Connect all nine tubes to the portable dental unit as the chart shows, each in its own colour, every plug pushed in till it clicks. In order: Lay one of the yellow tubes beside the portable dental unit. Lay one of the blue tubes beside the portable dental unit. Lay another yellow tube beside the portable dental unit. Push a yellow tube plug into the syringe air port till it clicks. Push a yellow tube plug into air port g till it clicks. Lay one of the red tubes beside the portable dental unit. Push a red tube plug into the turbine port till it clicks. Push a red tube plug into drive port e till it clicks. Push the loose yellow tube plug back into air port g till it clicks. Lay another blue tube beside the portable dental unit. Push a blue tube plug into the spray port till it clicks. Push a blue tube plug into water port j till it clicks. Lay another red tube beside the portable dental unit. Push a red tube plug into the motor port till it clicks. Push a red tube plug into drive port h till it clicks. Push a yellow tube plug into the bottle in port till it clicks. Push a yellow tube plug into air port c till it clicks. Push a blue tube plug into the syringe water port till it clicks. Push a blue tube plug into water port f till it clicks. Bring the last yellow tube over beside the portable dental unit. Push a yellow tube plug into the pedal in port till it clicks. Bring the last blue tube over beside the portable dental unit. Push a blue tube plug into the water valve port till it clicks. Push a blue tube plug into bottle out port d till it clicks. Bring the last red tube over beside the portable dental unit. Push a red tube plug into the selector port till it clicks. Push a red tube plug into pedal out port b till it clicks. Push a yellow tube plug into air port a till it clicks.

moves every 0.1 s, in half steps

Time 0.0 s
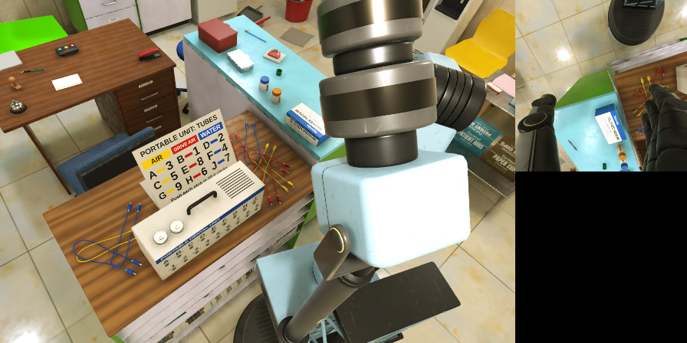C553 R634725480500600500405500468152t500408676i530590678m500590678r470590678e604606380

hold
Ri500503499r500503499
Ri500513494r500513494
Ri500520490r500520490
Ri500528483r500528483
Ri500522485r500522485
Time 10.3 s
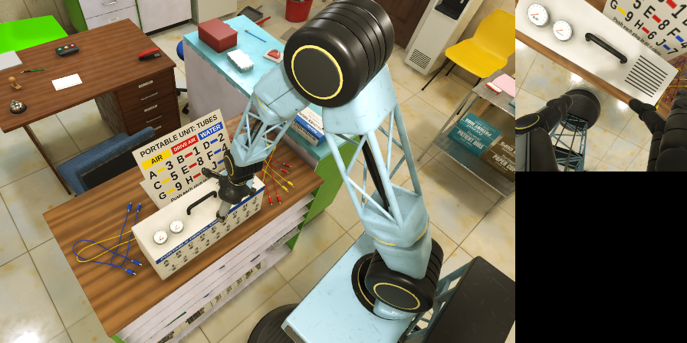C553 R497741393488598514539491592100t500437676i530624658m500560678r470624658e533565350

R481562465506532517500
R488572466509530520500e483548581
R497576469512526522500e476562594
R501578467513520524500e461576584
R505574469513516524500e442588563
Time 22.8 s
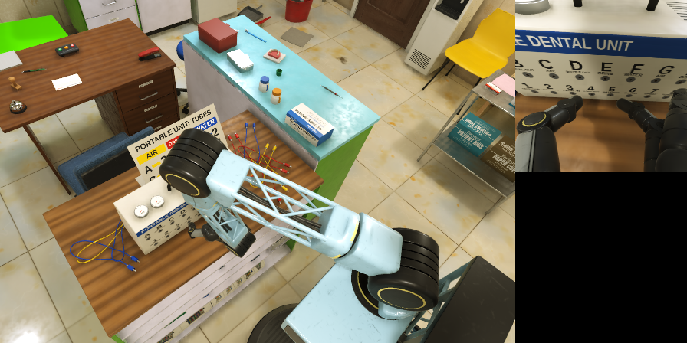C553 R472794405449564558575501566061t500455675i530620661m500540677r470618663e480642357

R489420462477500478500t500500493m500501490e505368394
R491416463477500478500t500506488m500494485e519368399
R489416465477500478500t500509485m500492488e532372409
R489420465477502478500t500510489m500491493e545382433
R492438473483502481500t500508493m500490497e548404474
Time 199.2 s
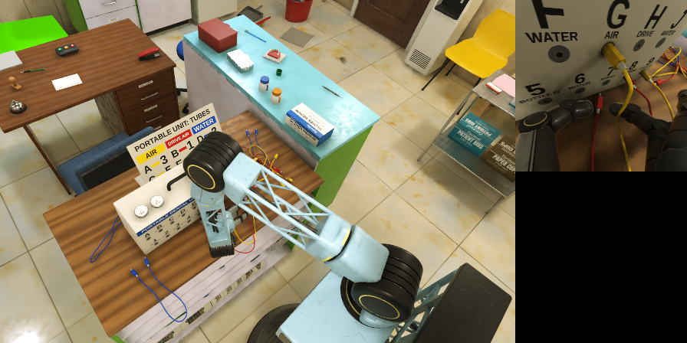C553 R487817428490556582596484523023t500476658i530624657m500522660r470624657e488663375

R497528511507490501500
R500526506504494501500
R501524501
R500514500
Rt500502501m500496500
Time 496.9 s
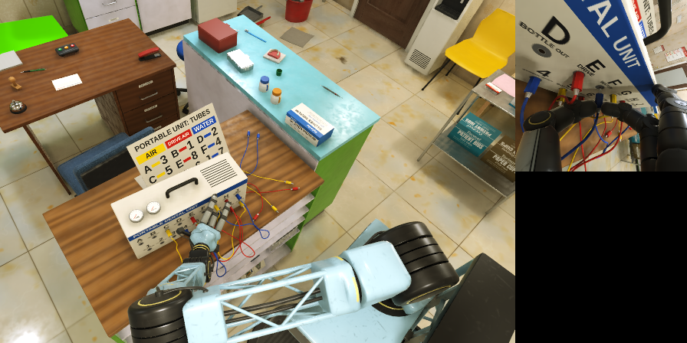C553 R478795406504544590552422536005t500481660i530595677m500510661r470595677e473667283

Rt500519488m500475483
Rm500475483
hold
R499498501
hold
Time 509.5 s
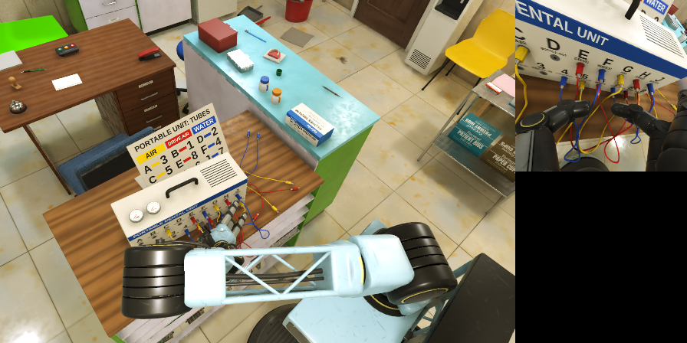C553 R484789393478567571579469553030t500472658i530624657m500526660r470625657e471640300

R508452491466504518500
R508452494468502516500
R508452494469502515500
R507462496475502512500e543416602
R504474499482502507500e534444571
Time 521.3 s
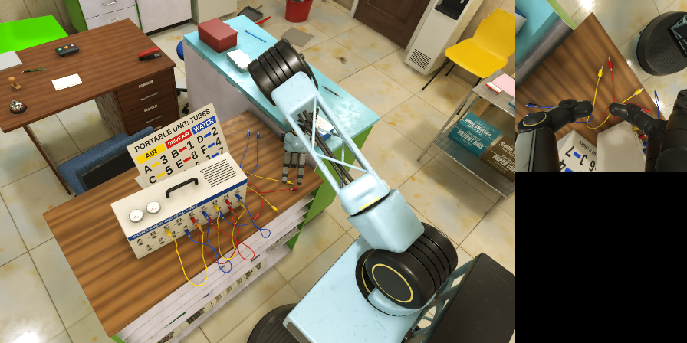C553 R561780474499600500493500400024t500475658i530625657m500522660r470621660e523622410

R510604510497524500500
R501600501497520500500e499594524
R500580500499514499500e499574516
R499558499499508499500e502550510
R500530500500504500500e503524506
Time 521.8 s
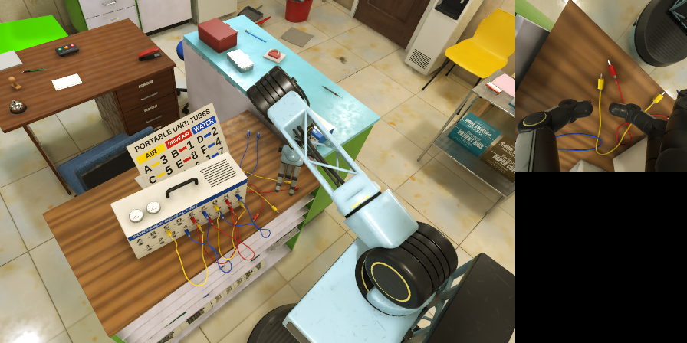C553 R563803476499600496476496403024t500475658i530625657m500522660r470621660e524644417

R500512497e503508503
hold
hold
R500500500
hold
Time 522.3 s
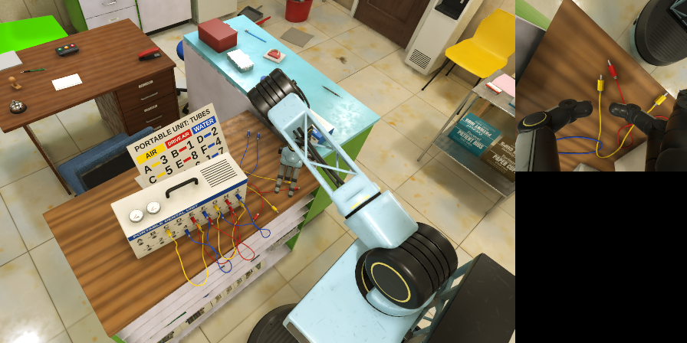C553 R563805475499600497475497403024t500475658i530625657m500522660r470621660e525645417

hold
hold
R503518500497500500500
R504538499493500502500
R507554498492500503500
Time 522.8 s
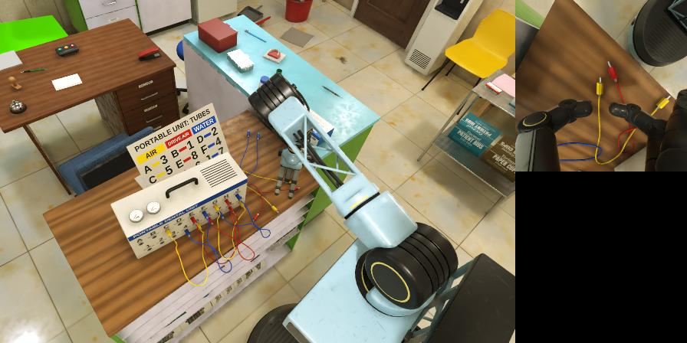C553 R563810475499600493476493403024t500475658i530625657m500522660r470621660e526650418

R508560500492500503500
R507556498493500502500
R504546499496500501500
R503536500
R503528500
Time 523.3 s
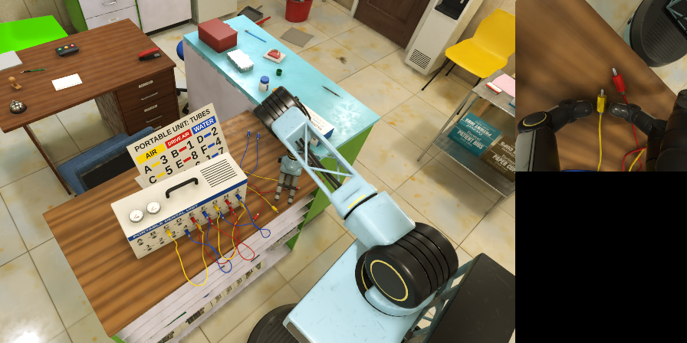C553 R564823475497599489476488404023t500476657i530625657m500522660r470621660e530663422

R500516500
Rt500499502m500498500r500504497
Rt500502502m500495500
hold
Rt500502502m500495500
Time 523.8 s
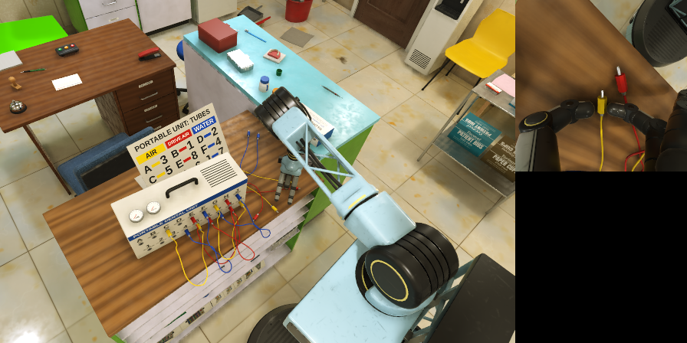C553 R565824476497599490476489404017t500478656i530625657m500518660r470624657e531664422

Rt500502502m500495500
Rt500502502m500495500
Rt500502502m500495500
Rt500502502m500499500
Rt500500501i500499500m500496498r500499501
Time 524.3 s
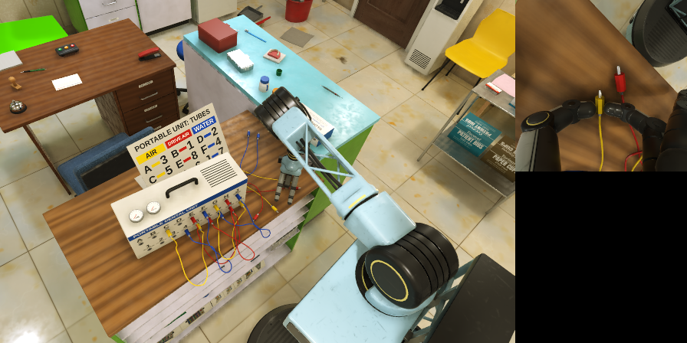C553 R565824476497599490476489404011t500480656i530625657m500514661r470625657e531664422

Rt500504499i500496503m500489494r500494505
Rt500508497i500493506m500483490r500493506
Rt500509497i500492506m500483490r500493506
Ri500492506r500492506
R500506494497500500500i500492506m500484491r500492506
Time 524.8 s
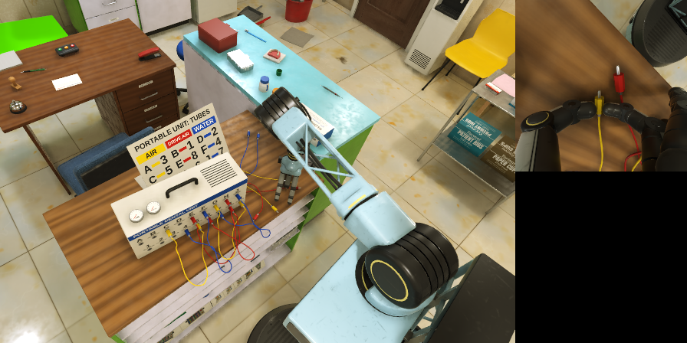C553 R565824476497599490476489404007t500481655i530614665m500512659r470615665e531664422

Ri500492505r500492506
Rt500509497i500492505r500492505
Ri500492505r500492505
R500504494t500508498i500492505
R499490496t500507499i500492505m500487493r500494503e493496496
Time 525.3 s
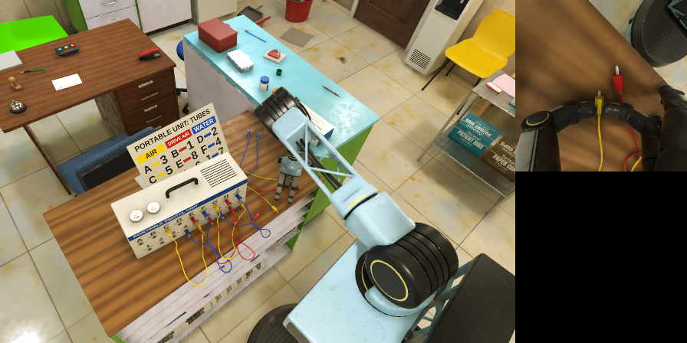C553 R565824475497599489476489404007t500481656i530603673m500512660r470605672e531664422

R499470499i500493504m500488494e486482492
R499454504500494497500i500495502r500496502e479470488
R496444507501488493500t500507497m500490495r500496502
R490432516503480486500i500498501r500496502
R489422520502472480500i500498501
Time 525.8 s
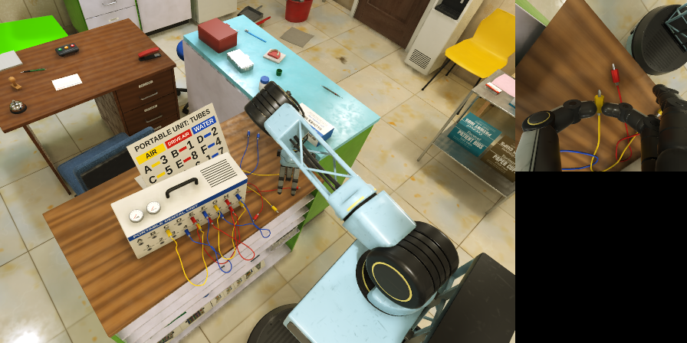C553 R563809477506599491487491401006t500481658i530596676m500511659r470597675e523656417

R486414523501468479500r500497501
R486410526500468480500t500506497m500491496
R486408529500468483500
R486406529500466486500r500499500
R484402531500464492500
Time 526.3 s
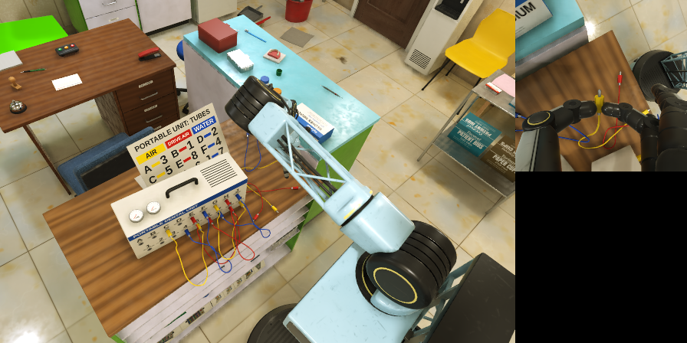C553 R560784485522597496517492402006t500481658i530595677m500511660r470594676e511644406

R482402533501462496500
R482404533501462499500
R482404533500464500500
R482402536501464501500
R482402536501464501500
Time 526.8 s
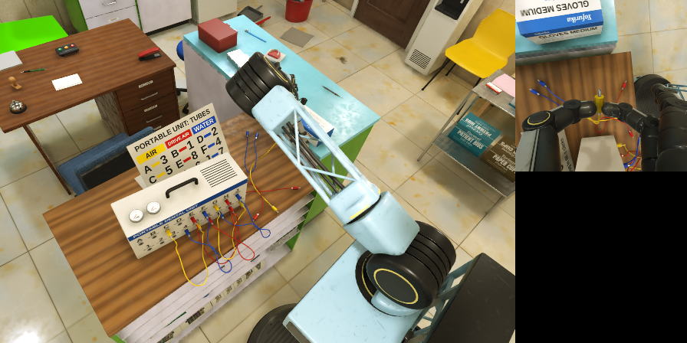C553 R555757494522597506551494414006t500481658i530595677m500510660r470594676e511624401

R484402531501464499500e509436479
R484402529501462499500e511436477
R481402523500462500500e519430477
R482400519499464501500e525426477
R485396513500464503500e529424475
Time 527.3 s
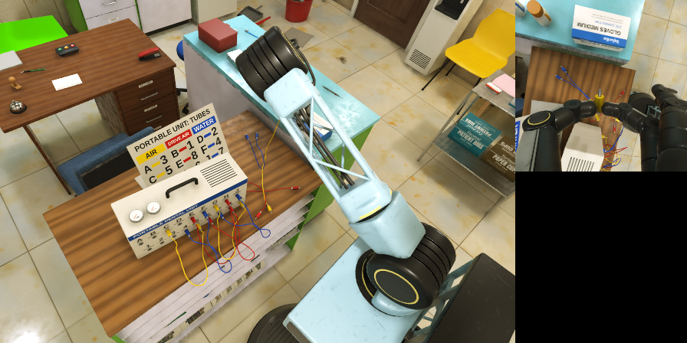C553 R551729501518597514578495437006t500481658i530595677m500510660r470594676e516605395

R486394509500462503500
R486394500497462503500
R489394497497464503500
R490394496497464503500
R489392495499464504500
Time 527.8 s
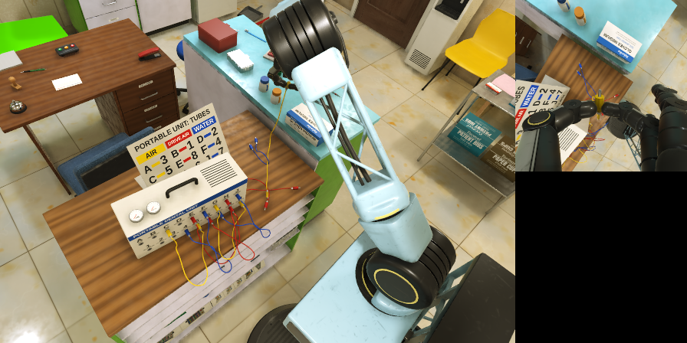C553 R547700501509598519595497469006t500481658i530595677m500510660r470594676e527583386

R487392496499464504500
R489392497500464503500
R490392496501464501500
R489394495501464501500
R487396493500464503500
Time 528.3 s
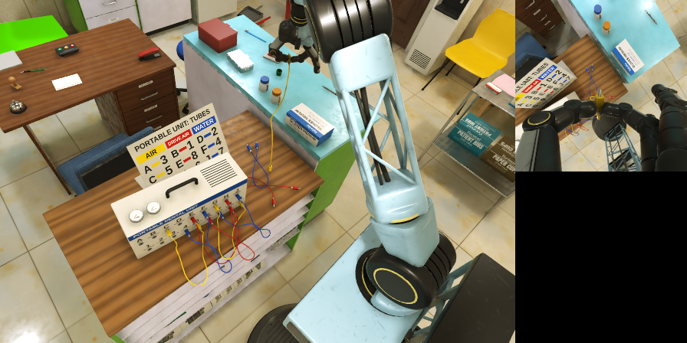C553 R543670499500597522600499504006t500481658i530595677m500510660r470594676e540566376

R487400496501466501500
R491422497501472501500
R493446499501480501500
R496470501501490501500
hold
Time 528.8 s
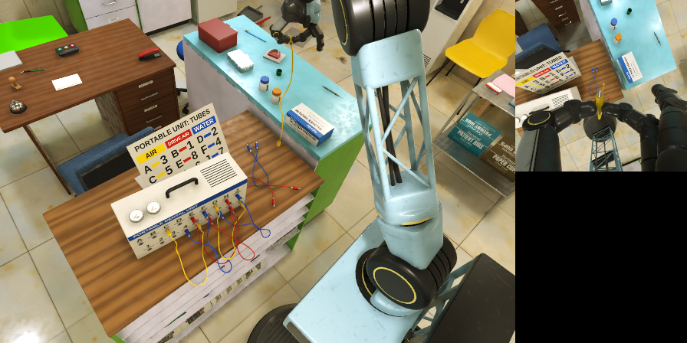C553 R542654499495597524597500523006t500481658i530595677m500510660r470594676e548558371

R500500500
hold
hold
hold
hold
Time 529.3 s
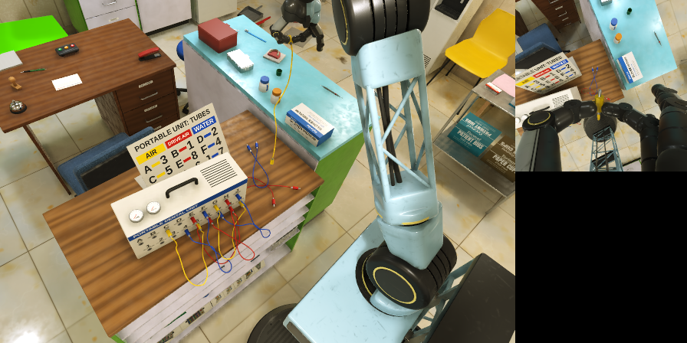C553 R542654499495597524597500523006t500481658i530595677m500510660r470594676e548558371

hold
Rt500505498m500491494
hold
hold
hold
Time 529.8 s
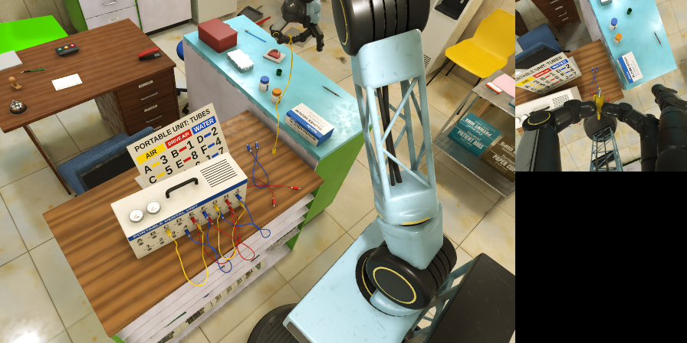C553 R542654499495597524597500523006t500481658i530595677m500510660r470594676e548558371

hold
hold
hold
hold
hold
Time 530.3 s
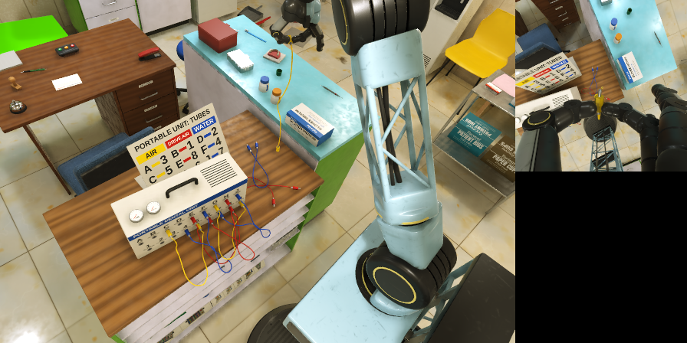C553 R542654499495597524597500523006t500481658i530595677m500510660r470594676e548558371

hold
hold
hold
hold
hold
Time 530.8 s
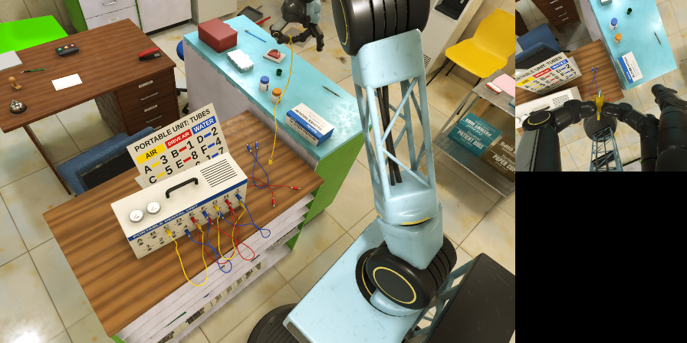C553 R542654499495597524597500523006t500481658i530595677m500510660r470594676e548558371

hold
hold
hold
hold
hold
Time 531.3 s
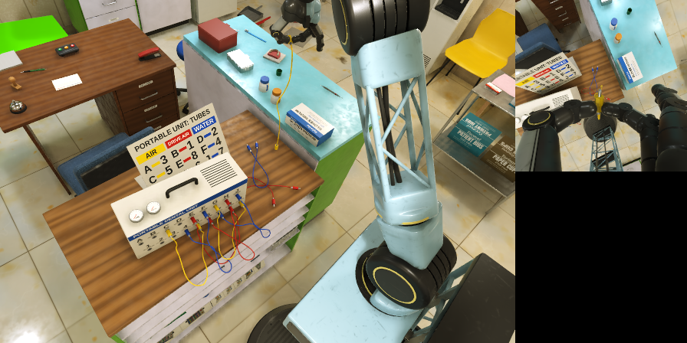C553 R542654499495597524597500523006t500481658i530595677m500510660r470594676e548558371

hold
hold
hold
hold
hold
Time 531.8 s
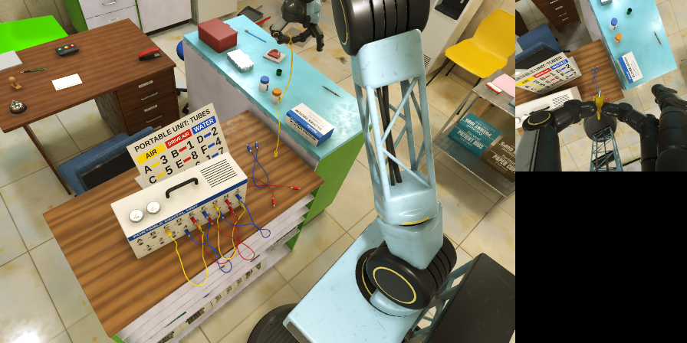C553 R542654499495597524597500523006t500481658i530595677m500510660r470594676e548558371

hold
hold
hold
hold
hold
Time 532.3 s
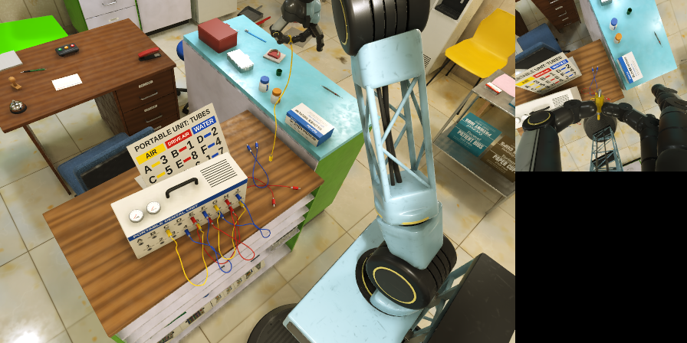C553 R542654499495597524597500523006t500481658i530595677m500510660r470594676e548558371

hold
hold
hold
hold
hold
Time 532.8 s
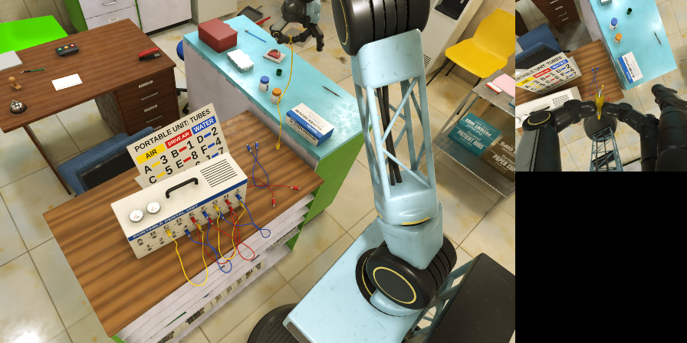C553 R542654499495597524597500523006t500481658i530595677m500510660r470594676e548558371

hold
hold
hold
hold
hold
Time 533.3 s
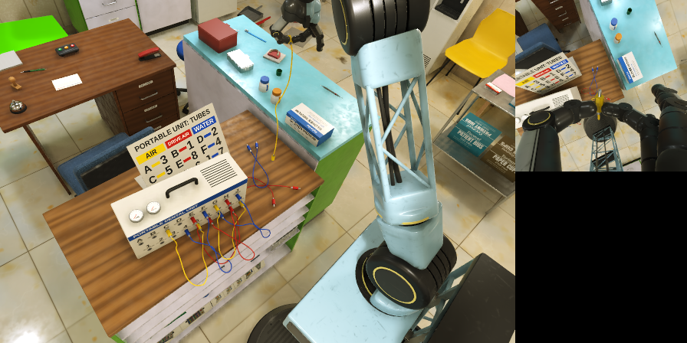C553 R542654499495597524597500523006t500481658i530595677m500510660r470594676e548558371

hold
hold
hold
hold
hold
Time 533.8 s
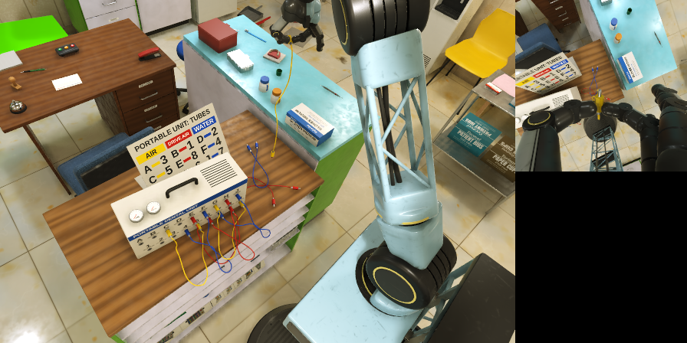C553 R542654499495597524597500523006t500481658i530595677m500510660r470594676e548558371

hold
hold
hold
hold
hold
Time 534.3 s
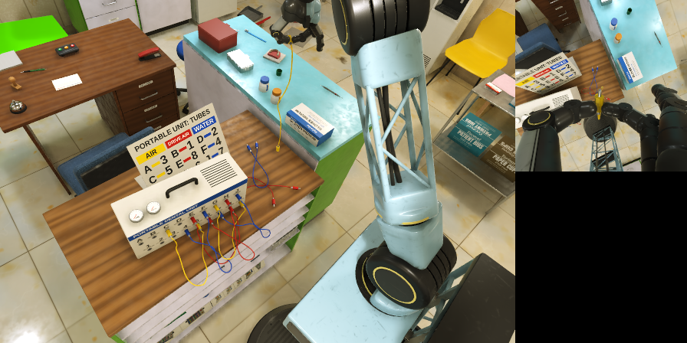C553 R542654499495597524597500523006t500481658i530595677m500510660r470594676e548558371

hold
hold
hold
hold
hold
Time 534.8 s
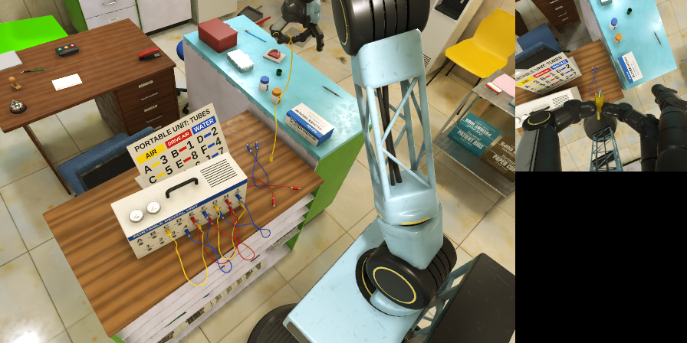C553 R542654499495597524597500523006t500481658i530595677m500510660r470594676e548558371

hold
hold
Rt500504499m500490494
hold
hold
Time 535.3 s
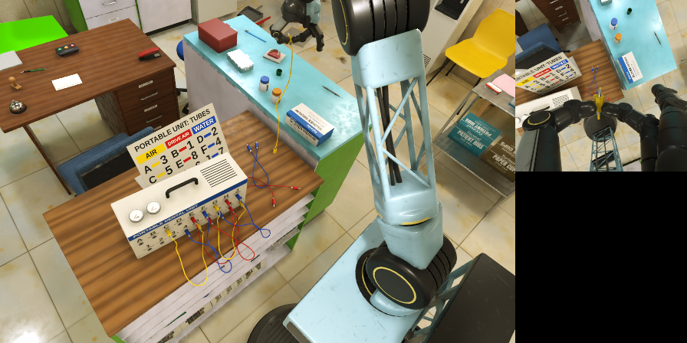C553 R542654499495597524597500523006t500481658i530595677m500510660r470594676e548558371

hold
hold
hold
hold
R499498496
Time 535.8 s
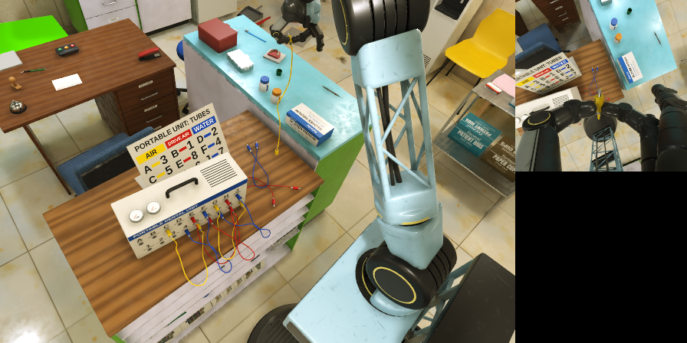C553 R541654499495597524597500523006t500481658i530595677m500510660r470594676e548558371

R497498492
R497496486500498500500
R495496479
R494494472
R492492465499498499500
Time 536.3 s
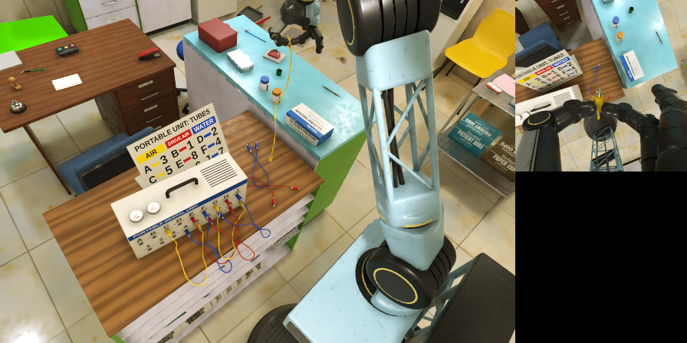C553 R540653493494597524597500524006t500481658i530595677m500510660r470594676e549556367

R489492456
R486490451499498501500
R483488442499496501500
R482488435499496499500
R476488430499496499500
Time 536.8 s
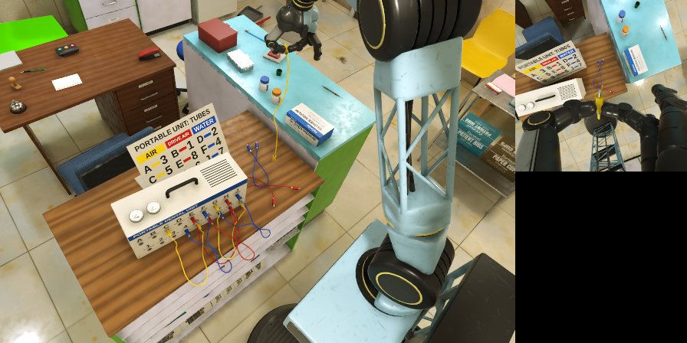C553 R536651478494597523596500527006t500481658i530595677m500510660r470594676e553549355

R470488424499496499500
R467486419499496499500
R463486414497494500500
R456488413497494500500
R450488413499494499500
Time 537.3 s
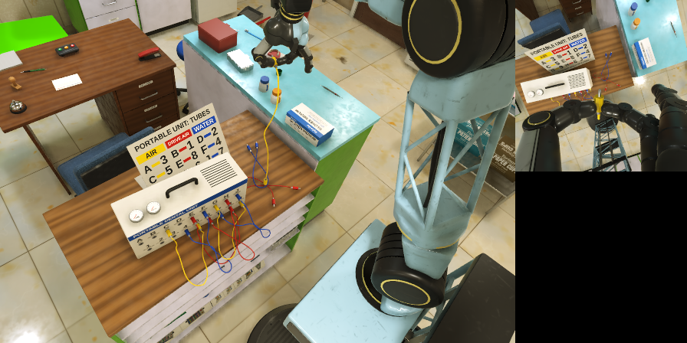C553 R525647455493597523595500532006t500481658i530595677m500510660r470594676e562541338

R446490415499494499500
R440492418497494500500
R436492422497494500500
R431494425497494500500
R426496426497494500500
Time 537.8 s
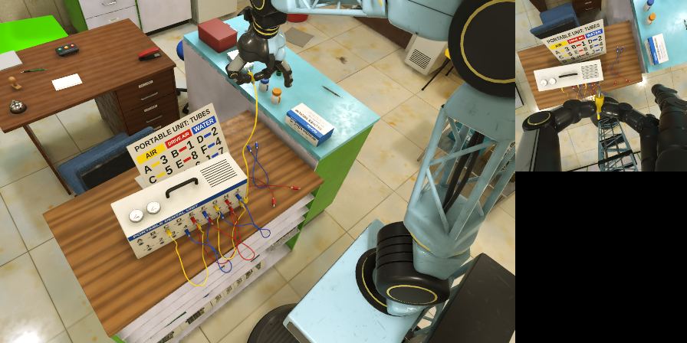C553 R508645433492597521593500537006t500481658i530595677m500510660r470594676e571538327

R424498429499494499500
R418500435499494499500
R415500438499494501500
R413502438499494501500
R413502441497494500500e462508485
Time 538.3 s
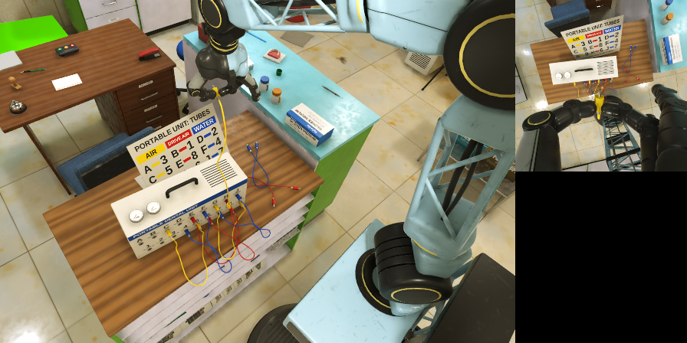C553 R485645415492598520591499542006t500481658i530595677m500510660r470594676e568538324

R410502444497494500500
R407504444499494501500
R408506448500494500500
R411506451500494500500
R411508454499494501500
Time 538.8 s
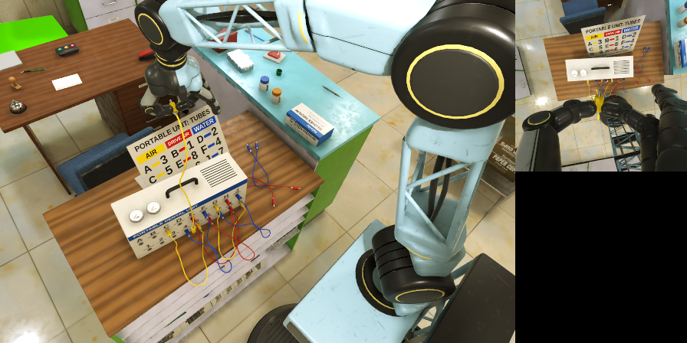C553 R460647400491598519588499547006t500481658i530595677m500510660r470594676e554542320

R413512458499494501500
R416514463499494501500
R417514468499496501500
R422518472500496503500
R425524475500494503500
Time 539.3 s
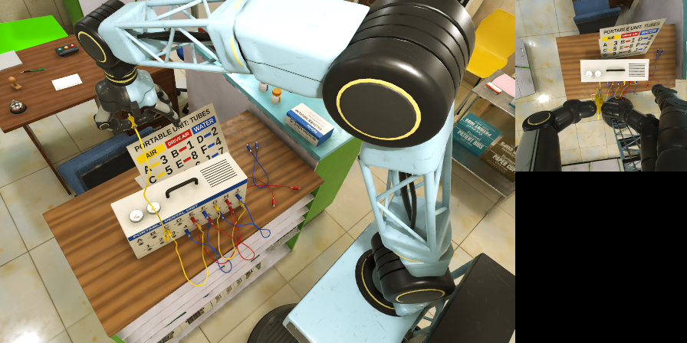C553 R437651391490598518586499550006t500481658i530595677m500510660r470594676e538548318

R430526480
R438530487500496500500
R443534490500496500500
R449536495499496501500
R458536498500496503500
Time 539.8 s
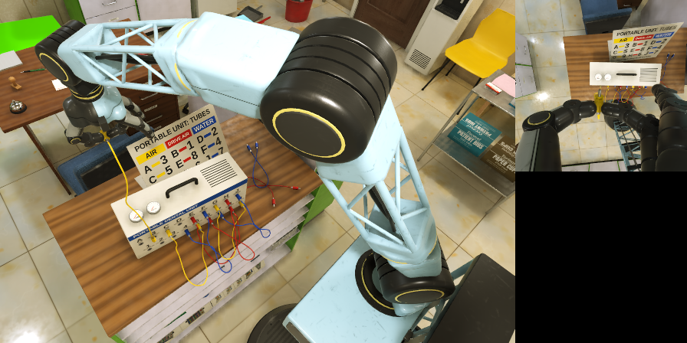C553 R421660388490598518584499554006t500481658i530595677m500510660r470594676e523557319

R463536501
R470534502
R473534505499498501500
R479532505
R485528505
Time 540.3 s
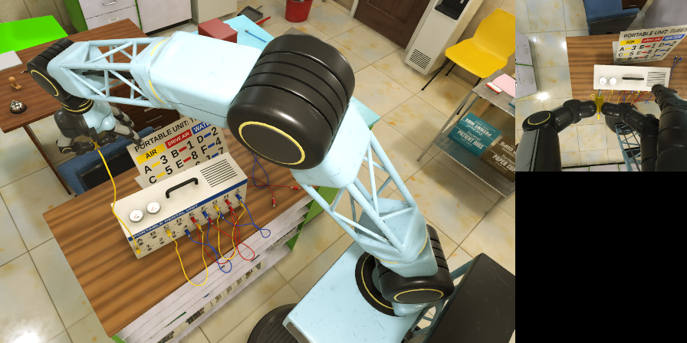C553 R413669389489598517584500555006t500481658i530595677m500510660r470594676e515563321

R490524502
R494522500
R497520503
R500516503
R501510501
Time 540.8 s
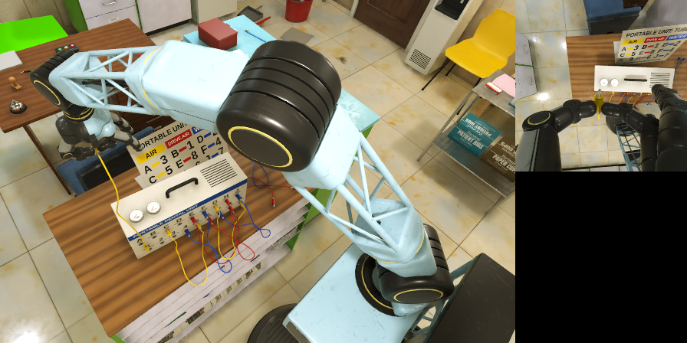C553 R412675389489598517584500555006t500481658i530595677m500510660r470594676e512566322

R500506500
hold
hold
R501500501
hold
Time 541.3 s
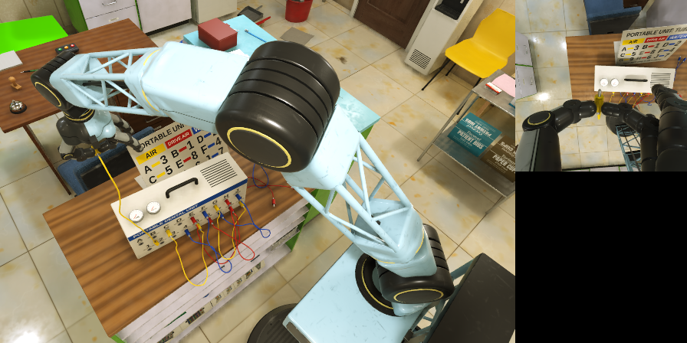C553 R412676389489598517584500555006t500481658i530595677m500510660r470594676e511566322

hold
hold
hold
hold
hold
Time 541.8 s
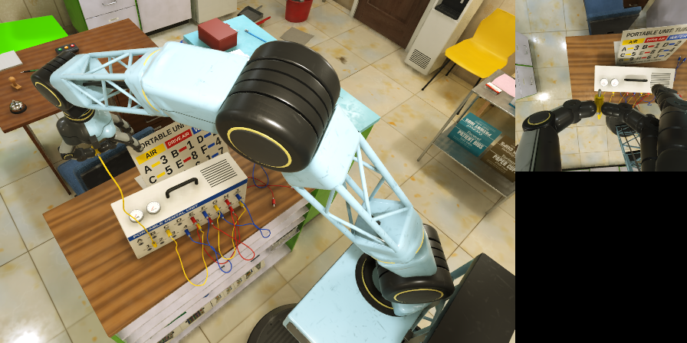C553 R412676389489598517584500555006t500481658i530595677m500510660r470594676e511566322

hold
hold
hold
hold
hold
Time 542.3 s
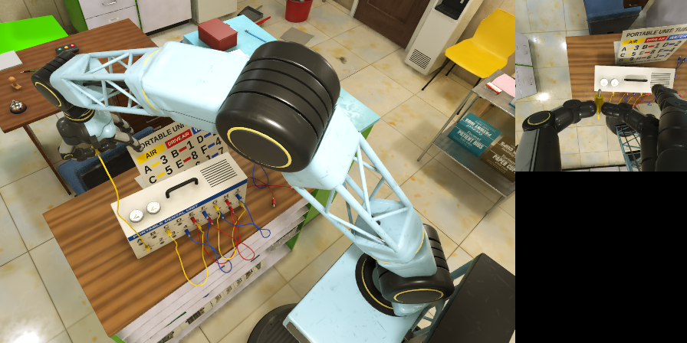C553 R412676389489598517584500555006t500481658i530595677m500510660r470594676e511566322

hold
hold
hold
hold
hold
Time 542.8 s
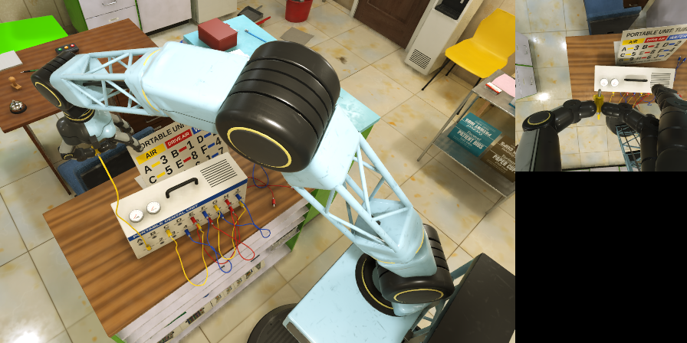C553 R412676389489598517584500555006t500481658i530595677m500510660r470594676e511566322

hold
hold
hold
hold
hold
